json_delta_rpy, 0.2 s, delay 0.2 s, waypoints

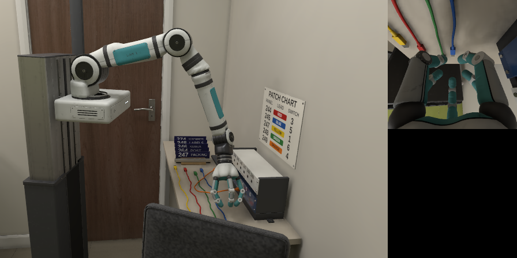R 617 -139 80, 11 -52 -85, 72 -55 43, 45, tips 0 -30 147, 29 -9 147, 18 25 146, -18 25 147, -29 -10 147. Base. Camera 500 -1167 651, -2 96 -27, 100 4 5

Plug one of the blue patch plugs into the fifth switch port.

{"arm": {"position": {"x": 0.6, "y": -15.0, "z": -35.0}, "rotation": {"roll": -11.0, "pitch": -2.7, "yaw": 0.1}, "thumb": {"thumb_x": 0.0, "thumb_y": 0.3, "thumb_z": -0.5}, "index": {"index_x": -0.1, "index_y": -0.1, "index_z": 0.0}, "middle": {"middle_x": 0.0, "middle_y": -0.5, "middle_z": -0.5}, "ring": {"ring_x": -0.4, "ring_y": 0.2, "ring_z": -0.2}, "little": {"little_x": -0.1, "little_y": 0.0, "little_z": 0.0}}, "base": {"forward": -0.4, "left": 0.2, "turn_left": 0.0}}
